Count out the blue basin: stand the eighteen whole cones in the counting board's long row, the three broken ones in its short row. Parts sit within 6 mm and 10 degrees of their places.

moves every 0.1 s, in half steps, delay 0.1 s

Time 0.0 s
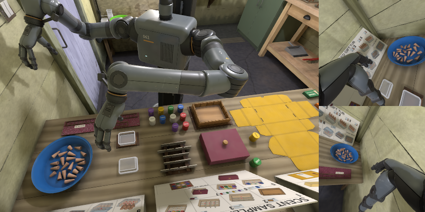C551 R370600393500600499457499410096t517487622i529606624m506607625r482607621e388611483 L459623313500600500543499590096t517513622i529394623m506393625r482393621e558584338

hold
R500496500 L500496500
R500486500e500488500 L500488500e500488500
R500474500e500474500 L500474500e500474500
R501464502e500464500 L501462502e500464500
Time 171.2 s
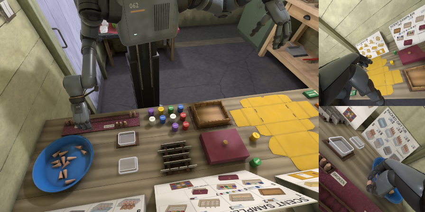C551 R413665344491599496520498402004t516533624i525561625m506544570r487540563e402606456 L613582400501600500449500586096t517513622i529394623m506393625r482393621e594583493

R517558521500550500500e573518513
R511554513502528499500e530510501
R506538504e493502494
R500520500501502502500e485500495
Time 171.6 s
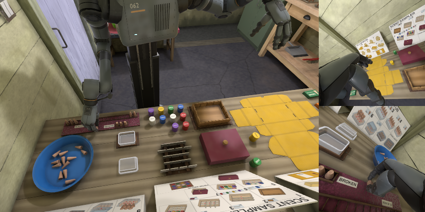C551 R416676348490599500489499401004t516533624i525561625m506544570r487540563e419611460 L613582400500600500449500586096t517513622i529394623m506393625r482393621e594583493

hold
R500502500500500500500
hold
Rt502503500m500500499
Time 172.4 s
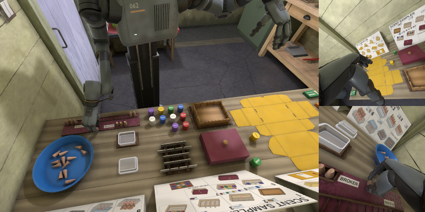C551 R416677348489599500489499401005t516532624i525562626m506544570r487540563e417611459 L613582400500600500449500586096t517513622i529394623m506393625r482393621e594583493

Rt500497500i500502500
Rt500496500i500502500
Rt500495500
Rt500495500
hold
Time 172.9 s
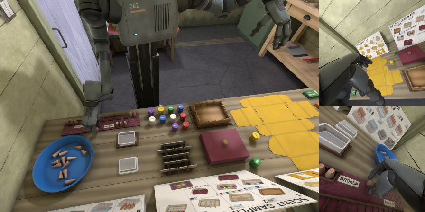C551 R416677348489599500489499401008t516530623i525565626m506544571r487540563e417611459 L613582400500600500449500586096t517513622i529394623m506393625r482393621e594583493

Rt500497500
hold
R500500500
hold
Rt500499501
R498500501502500495500
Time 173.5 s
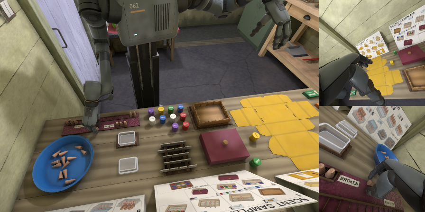C551 R416677348489599500489499401012t516527623i525565626m506544571r487540563e417611459 L613582400500600500449500586096t517513622i529394623m506393625r482393621e594583493

R489504498513506473500e440492478
R479508495525510452500
R478508493528510449500t501500500
R483506496522508457500t500501500
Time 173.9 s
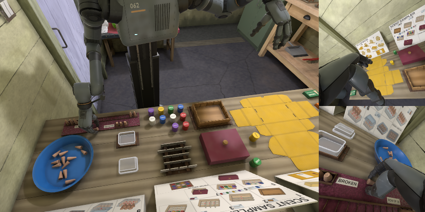C551 R414678348513598512485514402012t517526624i525565626m506544571r487540563e406609454 L613582400500600500449500586096t517513622i529394623m506393625r482393621e594583493

R490502497512506476500
R498500501503502492500t499501500
Rt499501500i500501500
hold
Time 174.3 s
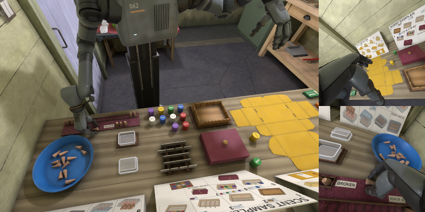C551 R413678348529594519485524404011t517527624i525565625m506544571r487540563e398608450 L613582400500600500449500586096t517513622i529394623m506393625r482393621e594583493

Rt500501500i500500499m500500501r500500502
Ri500499500m500500503r500500503
R499500498i500499500r500500503
R499504498500504500500
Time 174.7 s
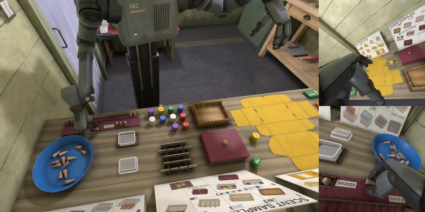C551 R413678348529594519485524404010t516528624i525565625m506544573r487540565e399608450 L613582400501600500449500586096t517513622i529394623m506393625r482393621e594583493

R499508496500506500500t501501499
R500500500500498500500
hold
R500500500t500501500m500500501
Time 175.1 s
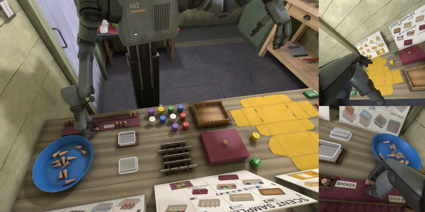C551 R413678347529594518484524404009t517528623i525565625m506544574r487540566e399608450 L613582400500600500449500586096t517513622i529394623m506393625r482393621e594583493

Rr500500501
hold
hold
R499498498500504500500t500502500i500496500
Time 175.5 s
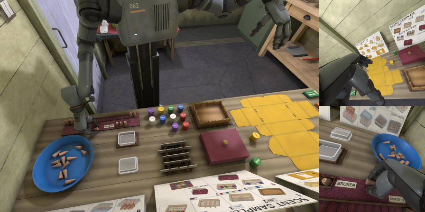C551 R413678347529594518485523404009t517529624i525564625m506544574r487540567e399608450 L613582400500600500449500586096t517513622i529394623m506393625r482393621e594583493

R499498496500508500500t500505500i500494500
R499498496500506500500i500494500
Rt500504500i500494500
Rt500501500i500498499
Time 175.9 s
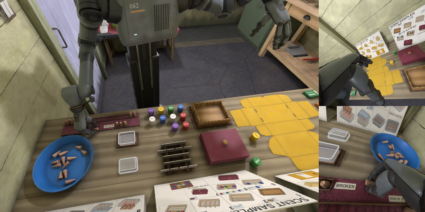C551 R413678347529594517481524405003t517532624i525560626m506544574r487540567e400609450 L613582400500600500449500586096t517513622i529394623m506393625r482393621e594583493

Rt501503499i500496498m500500499r500500499
Rm500500497r500500497
R500496500t501505499i500495499
R500492500m500500497r500500497
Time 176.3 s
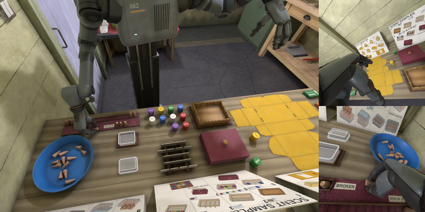C551 R413678347529594517481524405002t517532624i525558625m506544573r487540565e400609450 L613582400500600500449500586096t517513622i529394623m506393625r482393621e594583493

R497482503498498507500r500501498
R493472505497496514500
R487474511493490533500
R482482515488486552500
